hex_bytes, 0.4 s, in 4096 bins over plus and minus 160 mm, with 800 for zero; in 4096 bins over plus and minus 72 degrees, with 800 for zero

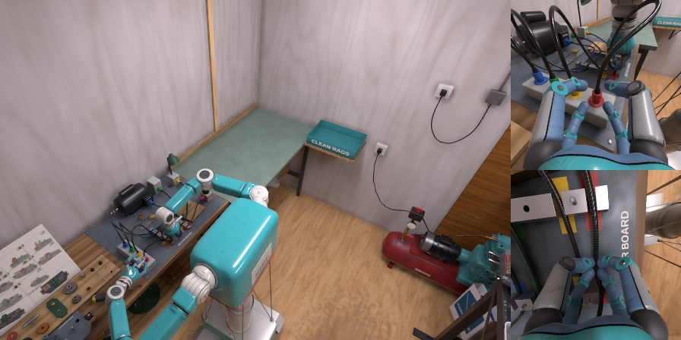R -386 1349 987, 12 98 15, 10 14 -98, 8, tips 0 -11 122, 11 0 122, 0 11 122, -11 0 121. L -506 1270 781, 17 25 95, 71 -70 6, 36, tips 0 25 123, 25 0 123, 0 -24 123, -24 0 123. Base. Camera 2226, 2 65 76, 100 -4 0

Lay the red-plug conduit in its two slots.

800800800800800800FFF80080080080080080080080080080080080090791963B800800800BA08007E87FD7F08007FF8008127FF80C8007FF800800800
